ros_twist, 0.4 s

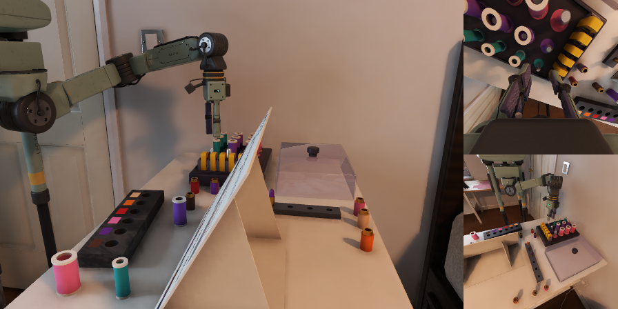R 684 219 149, 0 0 -100, 42 -91 0, 37. Base. Camera 926 -797 377, -18 94 -28, 98 18 -1

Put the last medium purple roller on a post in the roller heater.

twist: {linear: {x: 0.020, y: -0.222, z: -0.035}, angular: {x: -0.01, y: 0.00, z: -0.28}}
gripper: {position: 0.051}
cmd_vel: {linear: {x: 0.000, y: 0.000}, angular: {z: 0.000}}
